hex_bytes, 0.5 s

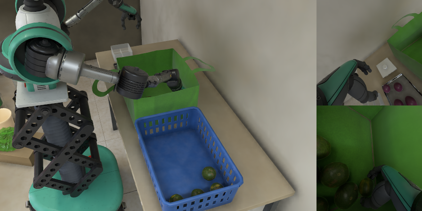R 106 958 1065, 11 91 -39, 45 31 84, 62, tips 15 9 124, 24 86 125, 6 85 125, -10 40 62, -21 40 55. L -153 722 1476, -1 100 -1, -96 -1 -29, 57, tips 15 -11 124, 24 -82 126, 6 -83 125, -10 -41 66, -21 -40 59. Base. Camera 990, 0 66 75, 100 0 0

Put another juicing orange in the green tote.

79278363D80080080059F7FF7F380080480F8008008008008017FD81D7FC7F882C800800800800800800685800800800800800800800800800800800800800800800800800800
